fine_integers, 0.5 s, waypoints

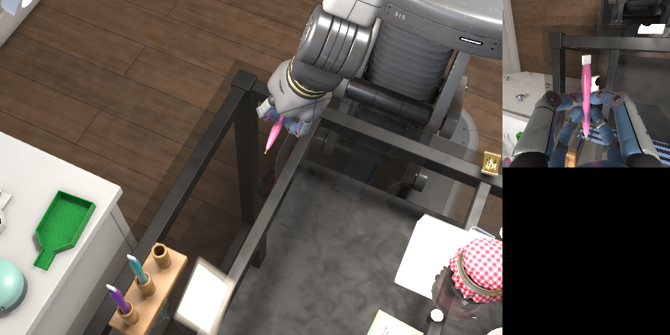R 371 -116 96, -12 -28 -95, 65 70 -29, 14, tips 0 -14 122, 14 0 121, 0 14 121, -14 0 121. Camera 815 63 838, -41 -22 -89, -44 90 -2
37084,-11612,9575,-11048,-28927,4817,1419,0,-1355,12153,1407,0,12146,0,1404,12138,-1360,0,12106

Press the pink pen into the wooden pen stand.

43762,-12907,13456,-4135,-28868,11291,0,0,-770,11870,506,-100,11745,100,503,11737,-660,-100,11806
